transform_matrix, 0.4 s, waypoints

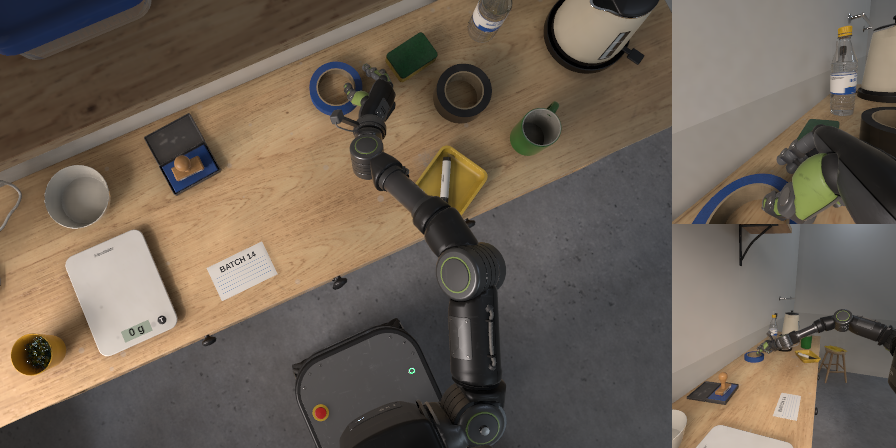R 743 -256 34, 75 18 -64, 27 -96 5, 37, tips 16 23 114, 25 76 114, 6 77 115, -12 46 63, -26 44 58. Camera 352 -14 1344, 10 -5 -99, -41 -91 1
matrix: 0.608 0.270 0.746 0.743 0.211 -0.962 0.176 -0.256 0.765 0.051 -0.642 0.034; gripper: 0.037; thumb: 0.016 0.023 0.114; index: 0.025 0.076 0.114; middle: 0.006 0.077 0.115; ring: -0.012 0.046 0.063; little: -0.026 0.044 0.058

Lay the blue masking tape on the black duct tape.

matrix: 0.634 0.273 0.724 0.758 0.222 -0.961 0.168 -0.251 0.741 0.054 -0.669 0.019; index: 0.025 0.077 0.114; middle: 0.006 0.077 0.114; ring: -0.012 0.047 0.063; little: -0.026 0.044 0.057
